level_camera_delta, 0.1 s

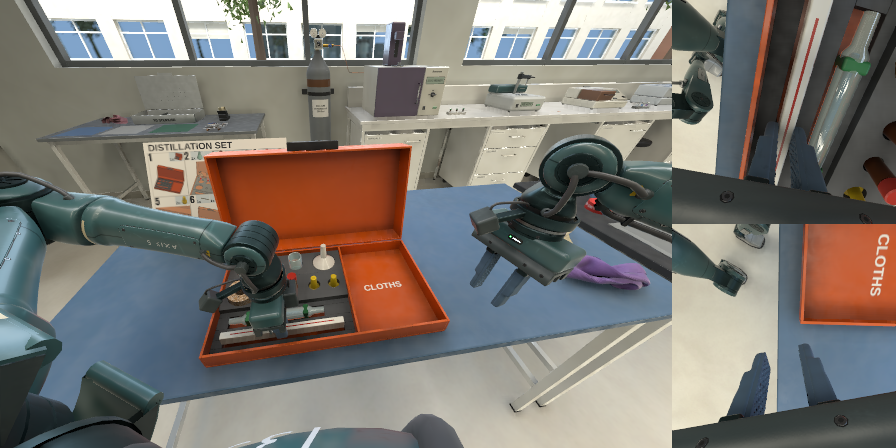R 249 306 240, -12 99 -5, -39 0 92, 30. L -106 425 245, 5 100 1, -15 0 99, 13. Base. Head 20 36. Camera 471, 0 59 81, 100 0 0

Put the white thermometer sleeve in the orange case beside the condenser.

R500500500 L500504499500500500496 B500500500 E500500
